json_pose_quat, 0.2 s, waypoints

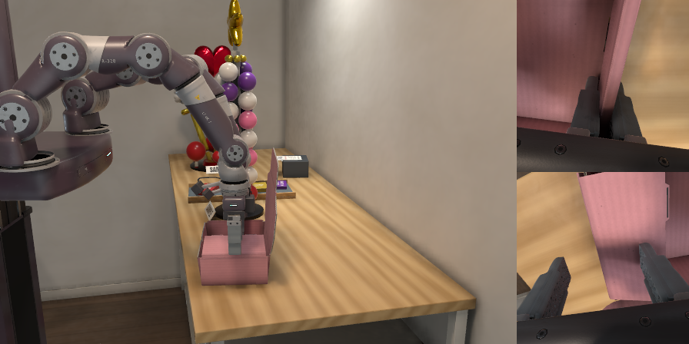R 497 -109 111, 0 0 -100, -3 100 0, 76. L 489 131 31, -1 0 -100, -4 100 0, 13. Base. Camera 584 -1220 572, -3 97 -25, 100 2 -1
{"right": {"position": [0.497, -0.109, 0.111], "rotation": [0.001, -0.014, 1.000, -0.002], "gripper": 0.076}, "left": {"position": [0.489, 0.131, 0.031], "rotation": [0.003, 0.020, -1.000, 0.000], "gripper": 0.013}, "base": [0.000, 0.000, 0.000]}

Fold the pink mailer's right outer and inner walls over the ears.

{"right": {"position": [0.499, -0.096, 0.093], "rotation": [0.003, -0.013, 1.000, -0.002]}, "left": {"rotation": [0.003, 0.015, -1.000, 0.002], "gripper": 0.008}}
